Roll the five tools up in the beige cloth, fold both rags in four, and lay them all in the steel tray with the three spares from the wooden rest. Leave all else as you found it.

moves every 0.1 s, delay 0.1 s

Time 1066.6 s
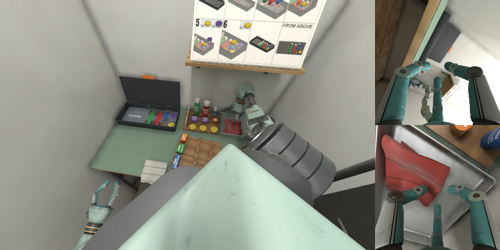C552 R582672399500600498519502598048t500468647i528516647m472516647e576609329 L410669289512500599413451510034t500525647i521488647m478488647e431636175 E458552

R503512503497500500500
R502512502496500500500
R502512501496500500500
R502511500496500501500
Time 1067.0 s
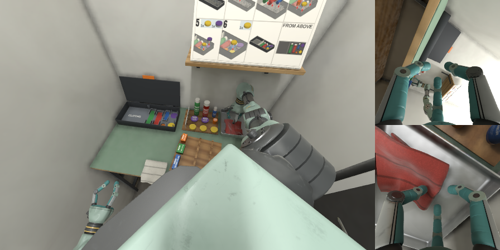C552 R583678400499600493519507598048t500468647i528516647m472516647e571603337 L410669289512500599413451510034t500525647i521488647m478488647e431636175 E458552

R501507499
hold
Rm500501500
hold
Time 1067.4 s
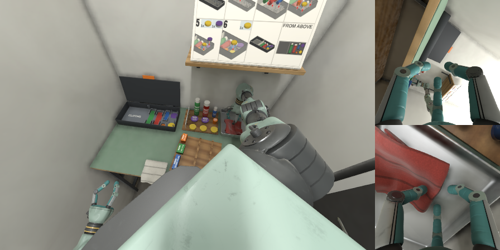C552 R584679398498600491520510597047t500468647i528516647m473515647e568598339 L408669290514500599413451512034t500525647i521488647m478488647e428635176 E458552

hold
R500501497m500501500
R499501496t500505498i493497498m506497498
R499500495499500500500t500514495i483491493m517491493
R499500494t500516494i479489491m520489491
R499499495499500500500t500520492i476486487m525486487
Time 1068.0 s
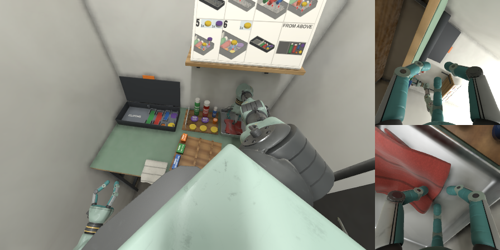C552 R584679398498600490520510597036t500473645i522513645m478512645e568599339 L409669290514500599413451512034t500525647i521488647m478488647e428636176 E458552

R499498495499500500500t500520491i477487486m523487486
R499497495t500514494i485491492m515491492
R499497495t500509498i491494497m509495497
R499497495t500507499i493496498m506497499
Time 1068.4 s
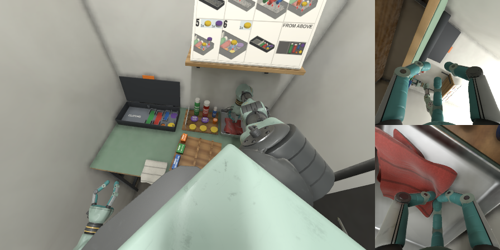C552 R583680399498599489519511598000t500487641i506504638m495502638e569600340 L410669289512500599413451510034t500525647i521488647m478488647e431636175 E458552

R499498495t500506499i495497499m504498500
R499499495t500507499i496498501m503499501
R499499495i497498501m503499501
R499498495t500504499i500500502m500501502
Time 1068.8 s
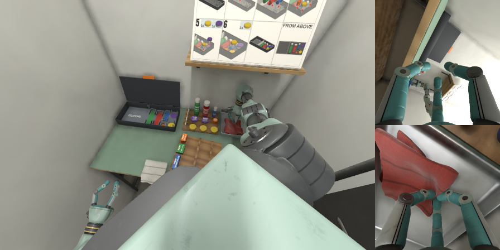C552 R583680398498599489519511598001t500487644i506504641m494503640e570601338 L410669289512500599413451510034t500525647i521488647m478488647e431636175 E458552

R499498495t500499500i505502502m495503503
R499498495t500495502i508503504m492504504
Rt500496502i507502503
R499498495m496502503
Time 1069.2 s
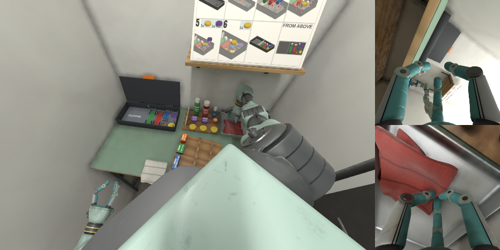C552 R583680397498599489519511598007t500487645i510506644m491506644e571603337 L410669289512500599413451510034t500525647i521488647m478488647e431636175 E458552

Rt500501501i500500501m500500501
R499498495t500506497i491495496m508495496
Rt500515492i481489488m519489488
R500498496t500522487i472484479m527484479
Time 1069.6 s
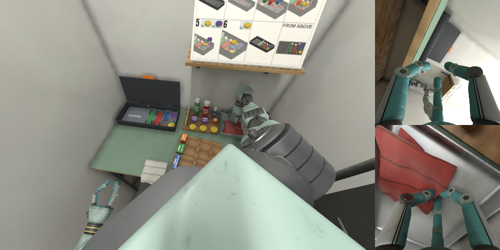C552 R582680396498599489519511598006t500488645i509505645m491505645e572605335 L410669289512500599413451510034t500525647i521488647m478488647e431636175 E458552

R500497496t500521487i476486480m523486481
Rm520487483
Rt500519488i478486482m519487484
hold
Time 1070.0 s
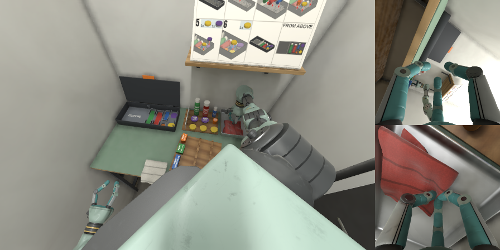C552 R582680395498599489518511598000t500490644i506505643m496504642e572605334 L410669289512500599413451510034t500525647i521488647m478488647e431636175 E458552

Rt500520487i477486480m521486482
Rt500522486i476485479m522485481
Ri475485479
R499498498m522485480
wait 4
R500494498501500500500
R500490497502500500500
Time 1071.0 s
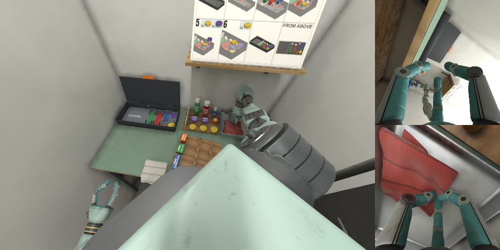C552 R582680395498599489519511598000t500490644i506505643m496504642e572606334 L410669289512500599413451510034t500525647i521488647m478488647e431636175 E458552

R500487497503500499500
R500486496503500499500
R499486496504500499500
R499486496
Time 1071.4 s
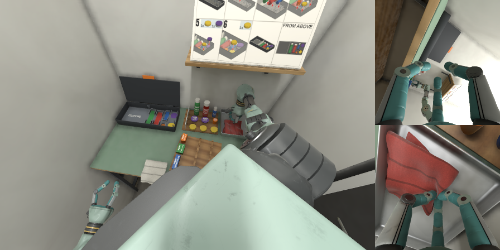C552 R582676395499600492519508598000t500490644i506505643m496504642e575608331 L410669289512500599413451510034t500525647i521488647m478488647e431636175 E458552

R499486496503500500500
R500486497503500500500
R500489497
hold
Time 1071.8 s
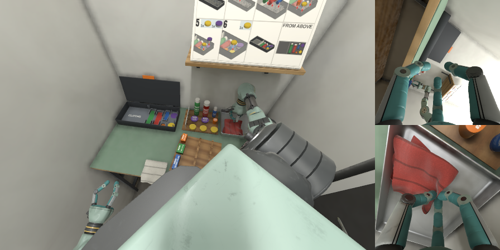C552 R582672394499600496519505598000t500490644i506505643m496504642e577610327 L410669289512500599413451510034t500525647i521488647m478488647e431636175 E458552

hold
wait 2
R500498502502500499500
R501498505504500499500
R501498507505499499500
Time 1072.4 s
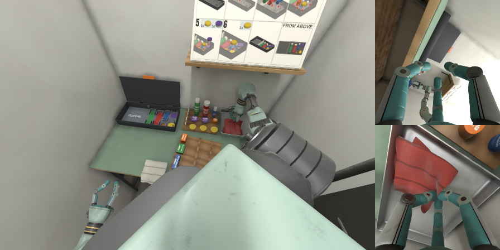C552 R582671394499600496519504598000t500490644i506505643m496504642e578610326 L410669289512500599413451510034t500525647i521488647m478488647e431636175 E458552

R501499508506499499500
R502499508506499499500
R502499508506499499500
R501499508505499499500
